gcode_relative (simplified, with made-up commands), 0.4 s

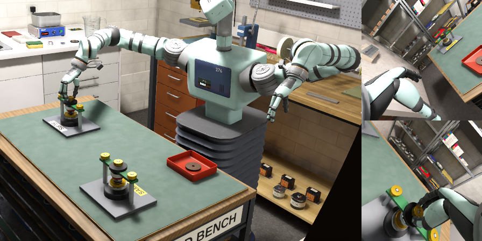R 562 -347 137, -2 0 -100, 100 -5 -2, 20, tips 12 24 104, 20 56 105, 6 56 105. L 397 459 282, 0 0 -100, -100 0 0, 81, tips 13 10 103, 18 -89 104, 3 -90 105. Camera 1547 995 767, -72 -57 -40, -64 76 7

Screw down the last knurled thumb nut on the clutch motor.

T1 G91 G1 X0.6 Y0.5 Z-0.4 A-0.1 B-0.2 C-47.9 S4.9
T2 G91 G1 X-0.1 Y0.0 Z0.0
